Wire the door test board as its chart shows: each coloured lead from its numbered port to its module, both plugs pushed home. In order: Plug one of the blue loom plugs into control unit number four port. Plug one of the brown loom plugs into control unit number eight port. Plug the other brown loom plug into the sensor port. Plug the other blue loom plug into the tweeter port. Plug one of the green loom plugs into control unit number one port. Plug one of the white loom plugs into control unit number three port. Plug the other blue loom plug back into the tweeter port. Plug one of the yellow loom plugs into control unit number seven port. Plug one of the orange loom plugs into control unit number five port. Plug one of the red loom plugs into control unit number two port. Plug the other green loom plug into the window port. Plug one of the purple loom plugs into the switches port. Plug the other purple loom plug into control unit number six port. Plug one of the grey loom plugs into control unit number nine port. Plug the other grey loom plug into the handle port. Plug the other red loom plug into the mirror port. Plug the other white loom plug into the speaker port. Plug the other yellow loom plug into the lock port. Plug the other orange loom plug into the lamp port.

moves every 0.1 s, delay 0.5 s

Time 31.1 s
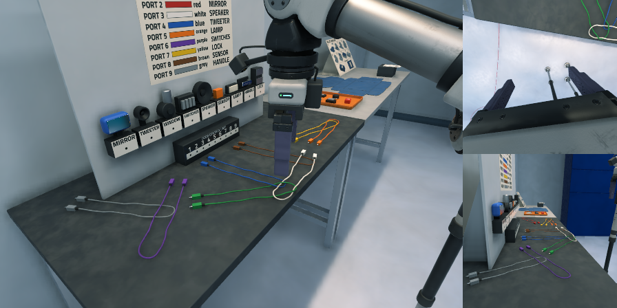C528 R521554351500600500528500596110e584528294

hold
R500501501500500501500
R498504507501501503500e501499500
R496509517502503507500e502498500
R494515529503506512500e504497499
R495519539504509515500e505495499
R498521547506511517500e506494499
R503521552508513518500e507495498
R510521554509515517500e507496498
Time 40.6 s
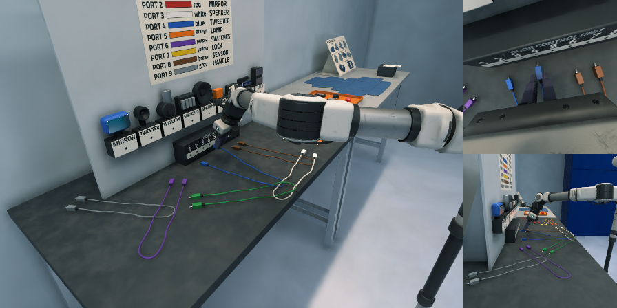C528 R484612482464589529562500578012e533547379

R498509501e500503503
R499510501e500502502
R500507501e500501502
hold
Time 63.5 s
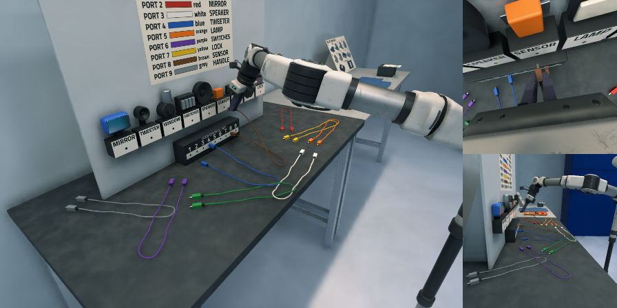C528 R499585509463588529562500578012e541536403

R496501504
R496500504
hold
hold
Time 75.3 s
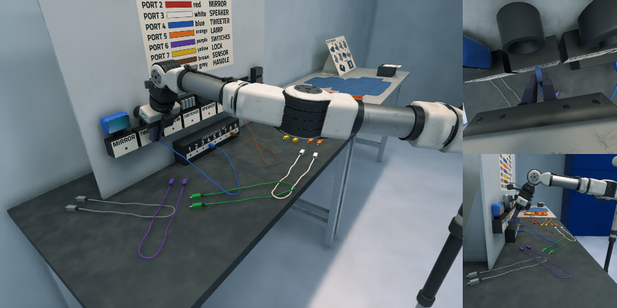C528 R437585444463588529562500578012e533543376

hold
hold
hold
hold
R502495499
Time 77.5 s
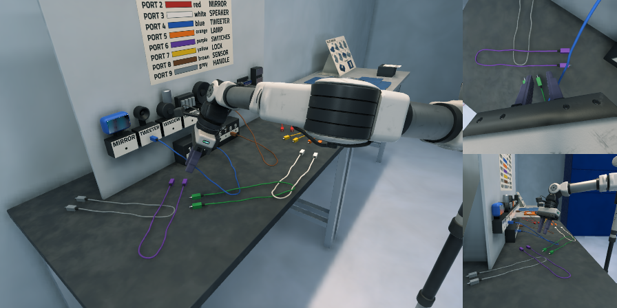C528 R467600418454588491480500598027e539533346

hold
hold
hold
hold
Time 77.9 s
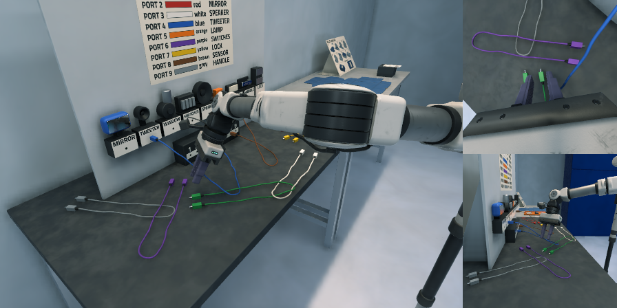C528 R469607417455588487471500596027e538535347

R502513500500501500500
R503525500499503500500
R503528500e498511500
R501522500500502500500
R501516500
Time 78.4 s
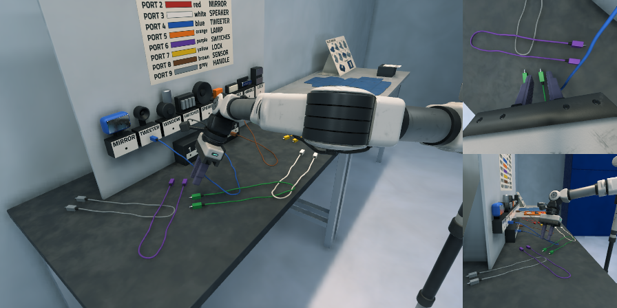C528 R469608417455588487471500596027e538536347

R501513499
R500508500
R500504500
R500502500
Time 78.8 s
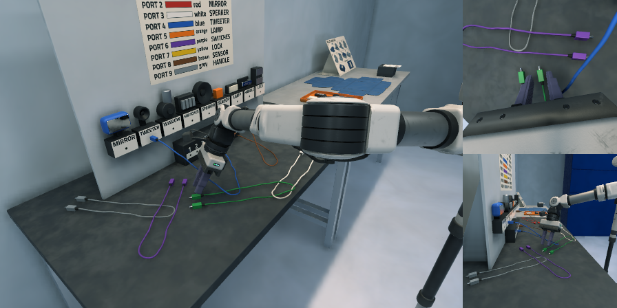C528 R470617417455588487473501596027e538540346

hold
hold
hold
R500500500500500500473
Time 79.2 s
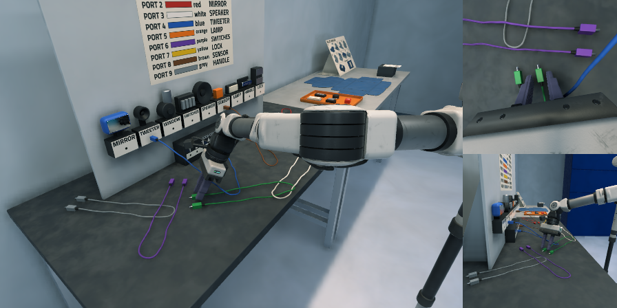C528 R470621416455588488474500597027e537542346

hold
hold
hold
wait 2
R500495500
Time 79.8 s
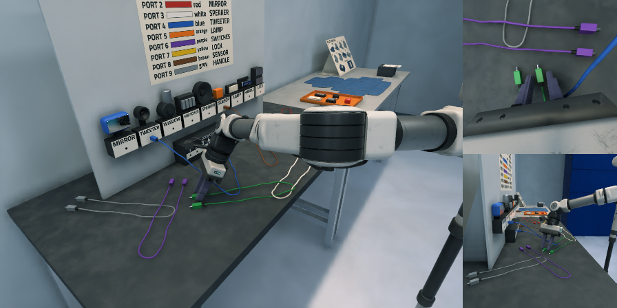C528 R470622416455588488474500597027e537543346

R500485500
R500476500e503485498
R500470500e504481498
R500474501
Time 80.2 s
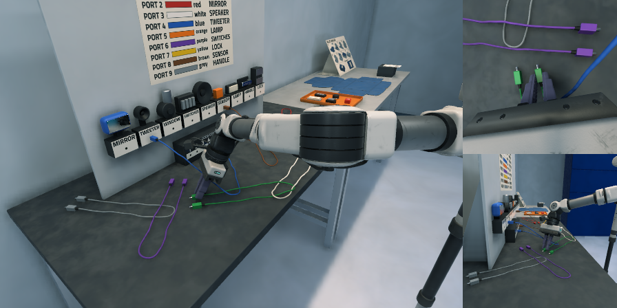C528 R470622416455588488474500597012e537543346

R500486500
hold
hold
hold
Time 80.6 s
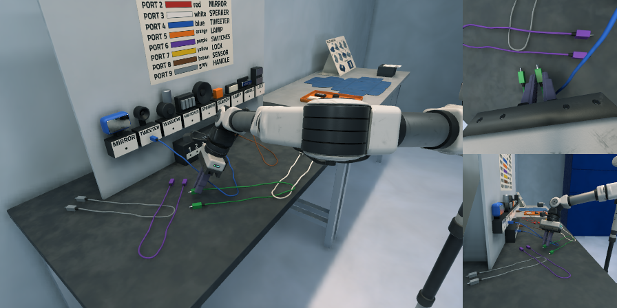C528 R470615416455588488474500597012e538540346

R500492510500506500500
R500485522500514500500
R500486540500525500500e498497511
R500492553500533500500e496503515
R501496560500538500500e494509519
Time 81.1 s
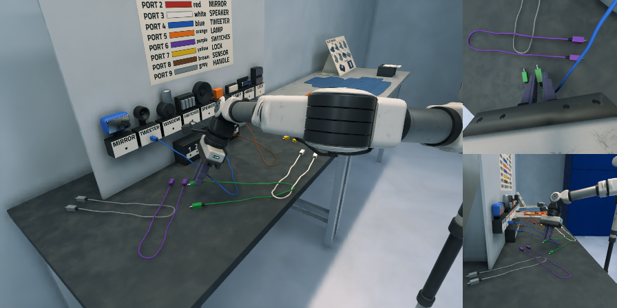C528 R470610416455588488474500597012e538536346

R501497560501538500500e493513522
R502498556501536500500e494514522
R501501550501531500500e494517524
R497511537501522500500e495518522
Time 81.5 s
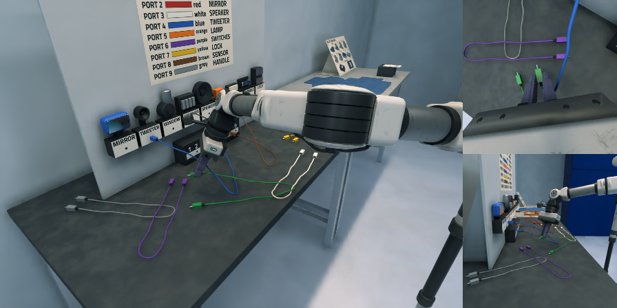C528 R470606425454589496493500600012e538535348

R493520525501512500500
R492522513
R495519507
R497513503
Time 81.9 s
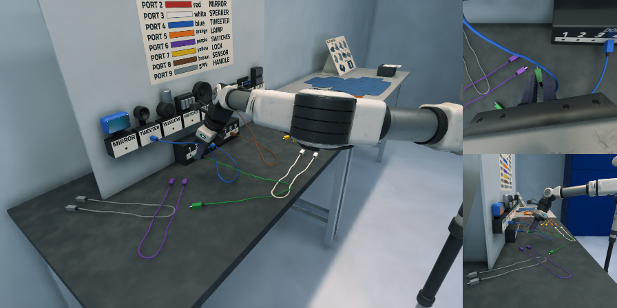C528 R470604446457589518539500592012e535540357

R498508502
R499504501
R500502500
hold
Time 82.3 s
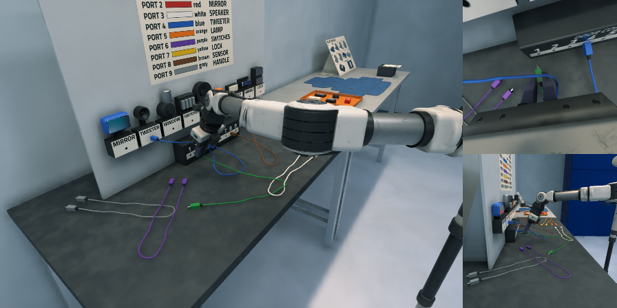C528 R468610461464589529562499578012e533547365

R500501500
R500501500
hold
hold
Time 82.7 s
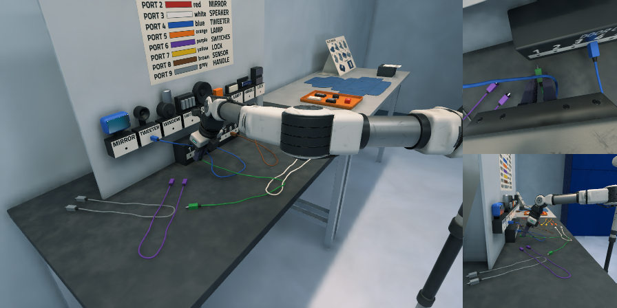C528 R466614462464588529562499578012e533550366

R500500504
R499501508499501500500
R497501509
R494501507
R494500506
R494500506
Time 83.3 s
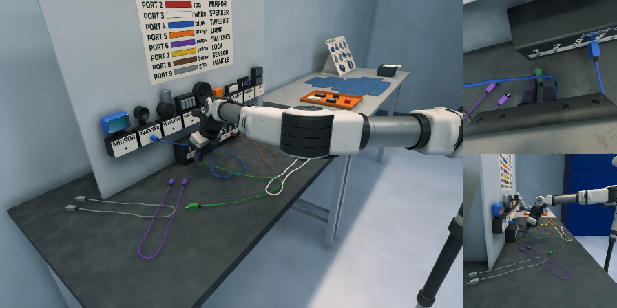C528 R467614462464588529562500579012e533550366

R494500506
R493500506
R492500506
R493501506
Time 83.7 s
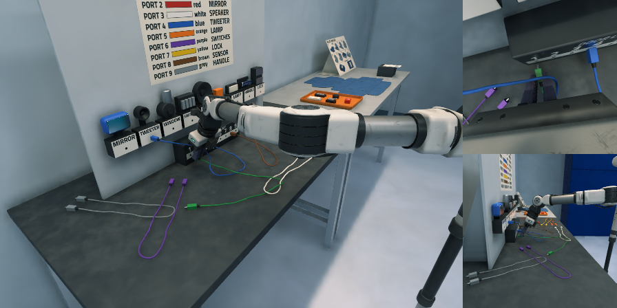C528 R465615465464589529562500578012e533551370

R494501505
hold
hold
R495501504
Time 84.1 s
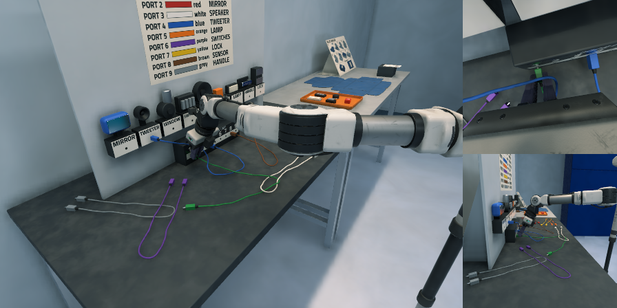C528 R463614466465589528563500578012e533552374

R494501505
hold
hold
hold
R498501502e500497497
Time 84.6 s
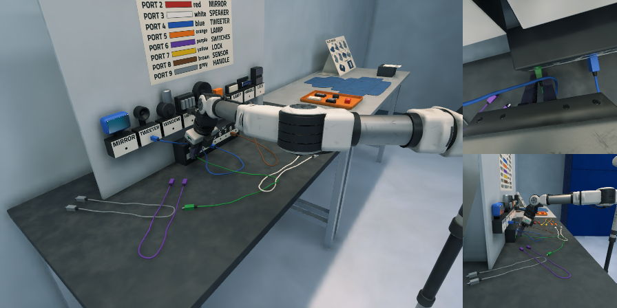C528 R462614467465589528563500578012e533552376

R501500499e500496491
R502500498e500495492
Re500499496
R502500499500500500500
hold
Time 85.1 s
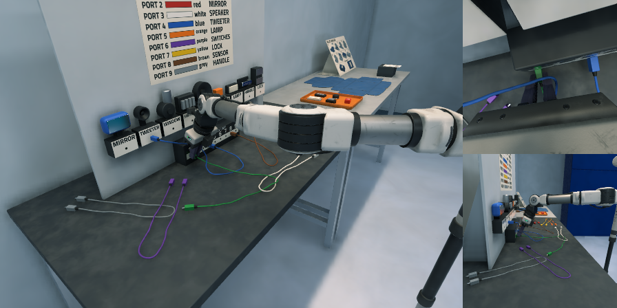C528 R462614467465590528563500578012e533552376

R502500499500500500515
hold
hold
hold
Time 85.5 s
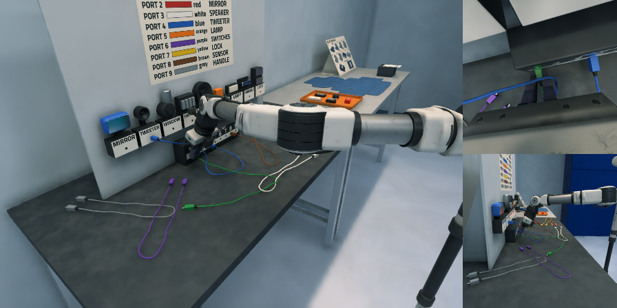C528 R462614467464588529563500578012e533551374

hold
hold
R500498500
R503488498
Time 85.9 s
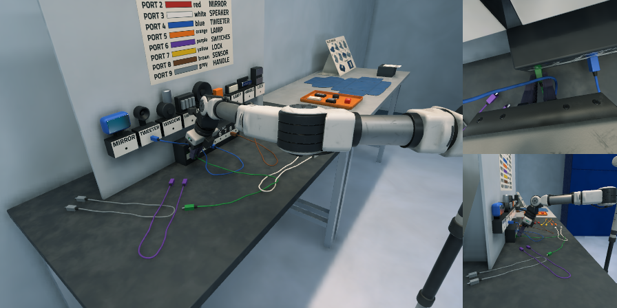C528 R462615467463588530563500578012e533551374

R509476494
R519463490500503500500e501475480
R531459489500507500500e503471472
R547471496500516500500e504480469
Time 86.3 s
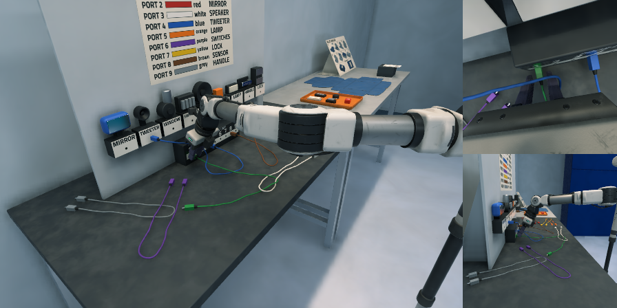C528 R463614466463588529562500578026e533551373

R560488505499524500500e503493474
R567501512499529499500e502502480
R569504515500531499500e501506485
R569505514500531499500e500509490
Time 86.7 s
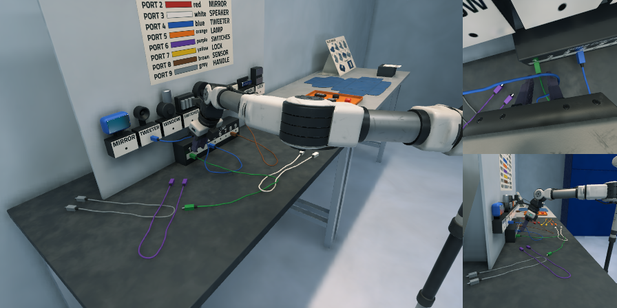C528 R468603464464588530565500576027e533546369

R567505513500531499500e500509493
R567505512500531499500e499510499
R568505513500531499500e498511504
R570504513500531500500e497513510
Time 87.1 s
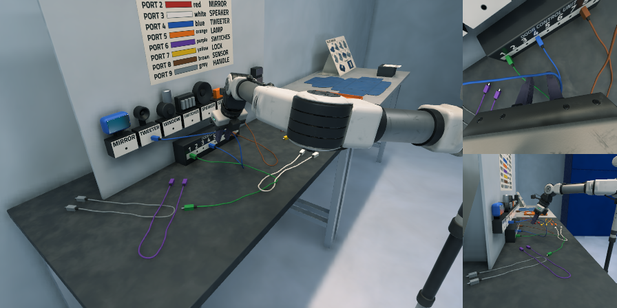C528 R492598466476588540586501551026e535541357

R567505511500530500500e497512512
R565505510500529499500e497511514
R561504510500527499500e498508519
R551504508500523499500e498509517
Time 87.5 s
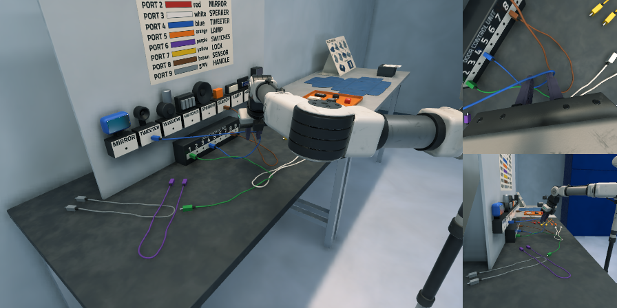C528 R519600472495589546600500510026e535544354

R541506506500519499500e499508518
R530508504500514499500e499509515
R519512502500508500500e498510510
R508509502500504500500e499507504
